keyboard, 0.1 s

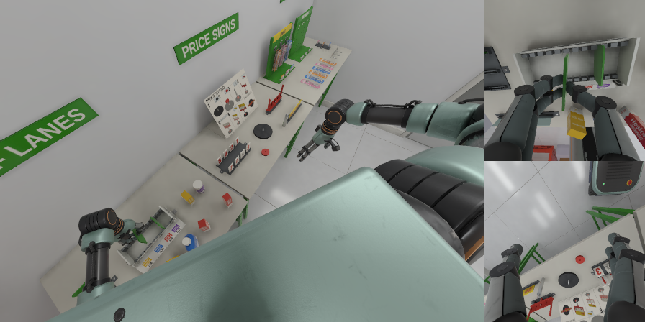R 333 620 421, 0 100 0, -91 0 -42, 126, tips 0 -75 146, 12 74 147, -12 74 147. L -458 764 83, -5 100 -5, 70 7 71, 0, tips 0 8 145, 12 -7 146, -12 -6 146. Base. Camera 911, 0 86 51, 100 0 0

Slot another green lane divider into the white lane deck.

L> d4 f7 w8 q3
